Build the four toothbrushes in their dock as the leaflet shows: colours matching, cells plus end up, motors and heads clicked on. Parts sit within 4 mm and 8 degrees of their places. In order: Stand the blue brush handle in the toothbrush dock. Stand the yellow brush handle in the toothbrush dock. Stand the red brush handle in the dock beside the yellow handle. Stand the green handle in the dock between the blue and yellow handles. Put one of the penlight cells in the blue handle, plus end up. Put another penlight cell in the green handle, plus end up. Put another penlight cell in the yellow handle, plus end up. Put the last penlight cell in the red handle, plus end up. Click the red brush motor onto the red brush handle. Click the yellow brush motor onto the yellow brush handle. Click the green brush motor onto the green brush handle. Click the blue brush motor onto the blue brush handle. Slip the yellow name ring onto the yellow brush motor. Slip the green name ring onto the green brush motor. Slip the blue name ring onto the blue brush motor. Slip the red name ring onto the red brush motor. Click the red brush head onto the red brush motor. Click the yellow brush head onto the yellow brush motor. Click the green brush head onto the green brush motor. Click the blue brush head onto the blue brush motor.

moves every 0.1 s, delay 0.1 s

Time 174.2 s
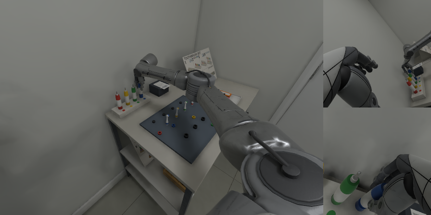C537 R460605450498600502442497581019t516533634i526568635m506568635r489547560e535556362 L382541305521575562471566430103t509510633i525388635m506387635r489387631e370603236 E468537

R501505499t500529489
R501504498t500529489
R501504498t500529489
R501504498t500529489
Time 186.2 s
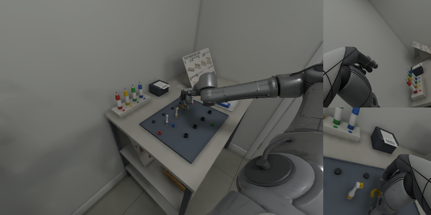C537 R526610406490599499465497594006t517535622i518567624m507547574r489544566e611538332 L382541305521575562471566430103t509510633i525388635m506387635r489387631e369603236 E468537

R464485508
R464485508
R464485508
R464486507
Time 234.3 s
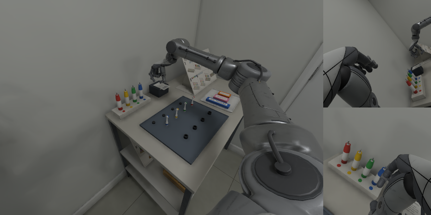C537 R490583427490598485415499553017t516527622i518574623m506547580r489544571e575546356 L382543305521575562471566430103t509510633i525388635m506387635r489387631e370605235 E468537

hold
hold
Rt499497504i499505505m500500505
Rt497487510i499516511m499504522
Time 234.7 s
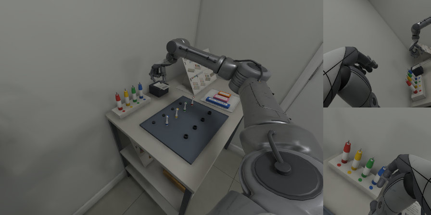C537 R491583427490598485415499553018t516527623i518576624m506547581r489544571e575546356 L382542305521575562471566430103t509510633i525388635m506387635r489387631e370604235 E468537

Rt495474512i505529512m499528546
Rt494469507i507529506m499554548
Rt496475501i506516501m501559531
Ri504509499
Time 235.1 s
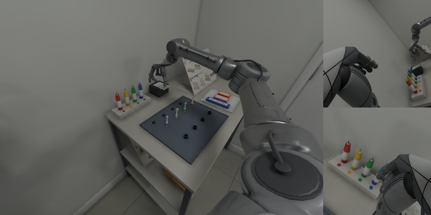C537 R491583427490598485415499553080t510499634i522607636m505584632r489544571e575546356 L382542305521575562471566430103t509510633i525388635m506387635r489387631e370604235 E468537

Rm502518500
hold
hold
R505500499t501505501i500496501m500498500
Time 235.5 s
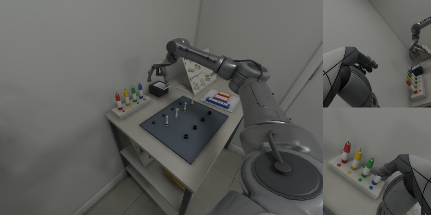C537 R491583427490598485415499553104t509490633i525613635m507612635r489544571e575545356 L382542305521575562471566430103t509510633i525388635m506387635r489387631e370604235 E468537

R511501500t501508501i500493501m500494500
R519503502499499501500t502511500i500490500m500490500
R525505503t502511500i500490500m500489500
R531507504t502510500i501490499m500489500
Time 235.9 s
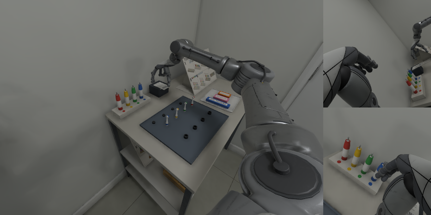C537 R497584428489598485415499553088t510500634i525603636m507604635r489544571e577546356 L382542305521575562471566430103t509510633i525388635m506387635r489387631e370604235 E468537

R536509504t502510500i501490500m500489500
R539509504499499501500t502511500i500489500m500489500
R540510505t502511500i500489500m500489500
R541511505t502511500i500489500m500489500
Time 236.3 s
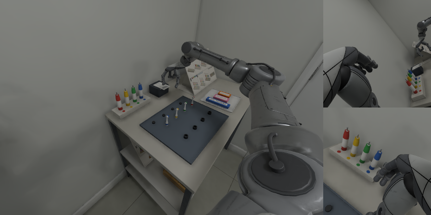C537 R514589431488598484414499552058t513515634i526588635m507589635r489544571e585548352 L382542305521575562471566430103t509510633i525388635m506387635r489387631e370604235 E468537

R541512505499499500500t502510500i500489500m500489500
R540511505t501509500i500489500m500489500e505502498
R539513505499499501500t501507500i500495500m500495500e503502499
R539514504t500501500i500496500m500495500
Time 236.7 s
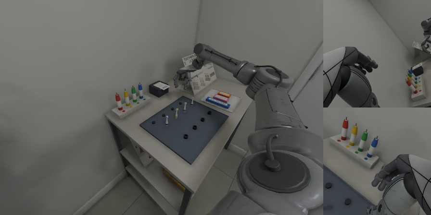C537 R531595434488598482414498551034t515526634i526575635m507576635r489544571e590549349 L382542305521575562471566430103t509510633i525388635m506387635r489387631e370605235 E468537

R539515504t500502500
R535516504499500500500t499500500i500498500m500498500
R529517503499499500500t500503500i500498500m500499500r500500498
R522517502t500501500i500499500r500500501
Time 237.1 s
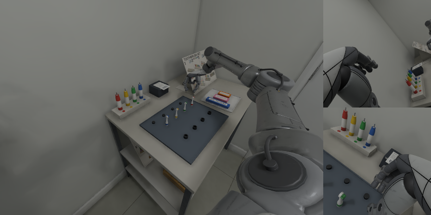C537 R546602436487597481413498550031t515527634i526573635m507574635r489544571e590552349 L382542305521575562471566430103t509510633i525388635m506387635r489387631e370604235 E468537

R515516501t500502500i500498500m500498500r499500500
R508513499500500500500t500500501i500501500m500501500r500500501
R503509498m500501500
R500504498
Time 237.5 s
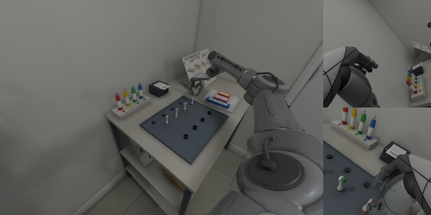C537 R551608436486597481413498550029t515528634i526573635m507573635r489544571e589554350 L382542305521575562471566430103t509510633i525388635m506387635r489387631e370604235 E468537

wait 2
Rt500500499
hold
R499498498
R498498498
hold
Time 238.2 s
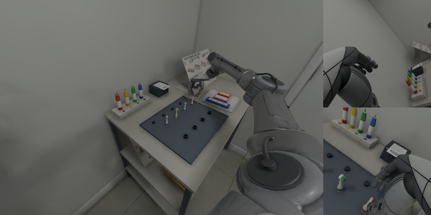C537 R551609436487597481413498550030t515528634i526574635m507574635r489544571e589555350 L382542305521575562471566430103t509510633i525388635m506387635r489387631e370604235 E468537

hold
hold
R500504497
R500511497
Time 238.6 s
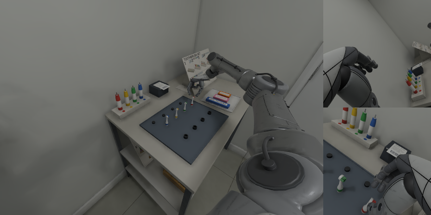C537 R551609436487597481413498550030t515528634i526574635m507574635r489544571e589555350 L382542305521575562471566430103t509510633i525388635m506387635r489387631e370604235 E468537

R499521498
R499529499
R500530499
R500525498
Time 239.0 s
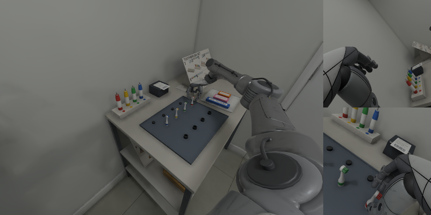C537 R550620436487597480413498550030t515528634i526574635m507574635r489544571e588560350 L382542305521575562471566430103t509510633i525388635m506387635r489387631e370604235 E468537

R500516498
R500510498
hold
hold
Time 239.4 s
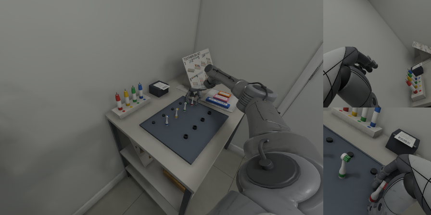C537 R551627436487597481413498550030t515528634i526574635m507574635r489544571e586564350 L382542305521575562471566430103t509510633i525388635m506387635r489387631e370604235 E468537

hold
R499499498t500502500i500496500m500497500
R499500498t501504500i500495500m500495500
Ri500495500
Rt500503500i500495500m500495500
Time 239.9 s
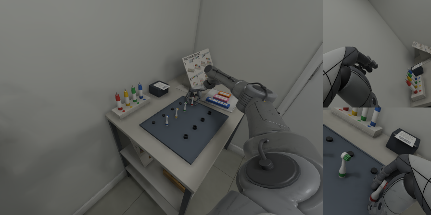C537 R550627436487597481413498550023t515531634i526569635m507570635r489544571e585564350 L382542305521575562471566430103t509510633i525388635m506387635r489387631e370604235 E468537

Rt500503500i500495500m500495500
R500498498i500495500m500495500
Rt500503501i500494500m500495500
Rt500503501i500494500m500495500
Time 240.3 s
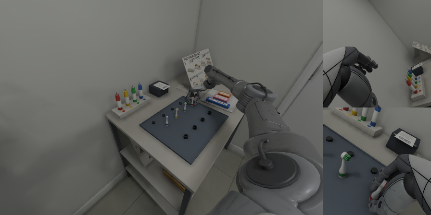C537 R551627436487597481413498550014t516534634i526563636m507564635r489544571e586564350 L382542305521575562471566430103t509510633i525388635m506387635r489387631e370604235 E468537

Rt501504500i500494500m500495500
Rt501506500i500494500m500495500
Rt500503499i499498499m500499499
Rt501511497i498495498m499496498r500500499
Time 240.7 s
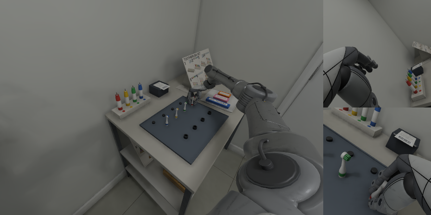C537 R551627436487597481413498550007t516536635i526558636m507560636r489544571e586564350 L382542305521575562471566430103t509510633i525388635m506387635r489387631e370604235 E468537

R500494498t502519493i497492496m499492495r500500497e497495503
R500490498t502524491i498489495m499489495
R500484498t502522492i498489495r500500497
R499482498t502522492i498488495r500500497
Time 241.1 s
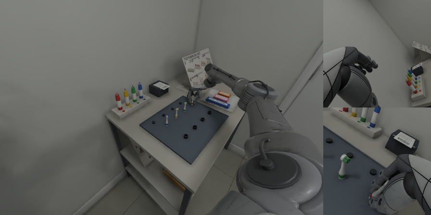C537 R551624436487597481413498550004t517539634i526558635m507560635r489544568e587561350 L382542305521575562471566430103t509510633i525388635m506387635r489387631e370604235 E468537

R496482497500503500500t502521492m499488494r500500497
R492484497500508500500t502521492m499489494r500500497
R482483495500513500500t501521492r500501497
R471482493500516500500t501521492r500501497
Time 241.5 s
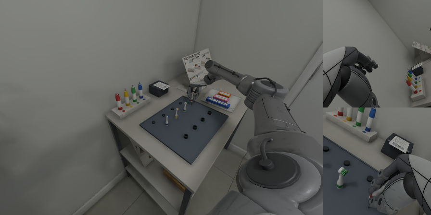C537 R547617436485597482419499559003t517540634i527557635m506560635r489544564e593557347 L382542305521575562471566430103t509510633i525388635m506387635r489387631e370604235 E468537

R461480491500518501500t501520492r500501497
R454479490500519501500t501520492
R450479490501518500500t501520493m500488494r500501498
R448480489501518501500t500519493e495487503
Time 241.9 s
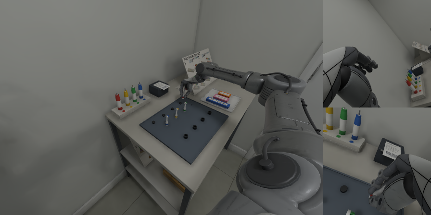C537 R531610433482597485435499576002t517541633i527557635m506560635r489545561e597552344 L382542305521575562471566430103t509510633i525388635m506387635r489387631e370604236 E468537

R447480489501517501500t500519493r499502499
R447480489501517501500t500519493
R447481489501517501500t500519493m500487493
R447482490500516501500t500518493
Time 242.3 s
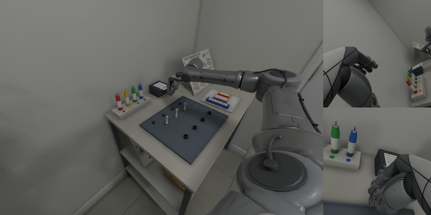C537 R509602429479597491456498590002t517541634i527556635m506560635r489547560e595548347 L382543305521575562471566430103t509510633i525388635m506387635r489387631e370605235 E468537

R447483490500516500500t500519493
R447483490500516500500t500519493
R447482489501516500500t500519493
R446483489501516500500t500519493e450505519
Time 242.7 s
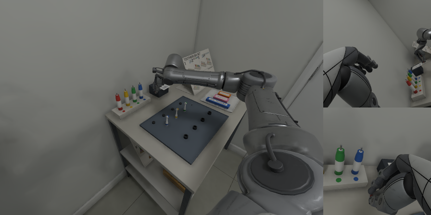C537 R486595426477597497479498598002t517541634i527556635m506560635r488547560e582552353 L382543305521575562471566430103t509510633i525388635m506387635r489387631e370605235 E468537

R447484489500516500500t499519493e446503517
R447484489500517500500t499519493e441501515
R447486489500517500500t499519493e437499512
R446486490500518500500t499519493
